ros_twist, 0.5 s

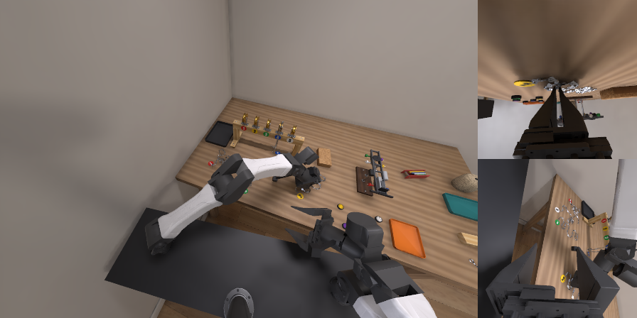R 210 -119 960, 47 70 -54, 80 -7 60, 75. L 427 -219 813, 6 -72 -69, 100 8 1, 6. Camera 26 16 1497, 58 13 -81, 22 -98 0

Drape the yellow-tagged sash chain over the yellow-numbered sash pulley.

right_twist: {linear: {x: 0.000, y: 0.000, z: 0.000}, angular: {x: 0.00, y: 0.00, z: 0.00}}
right_gripper: {position: 0.075}
left_twist: {linear: {x: 0.002, y: -0.002, z: 0.045}, angular: {x: -0.05, y: -0.03, z: 0.00}}
left_gripper: {position: 0.000}
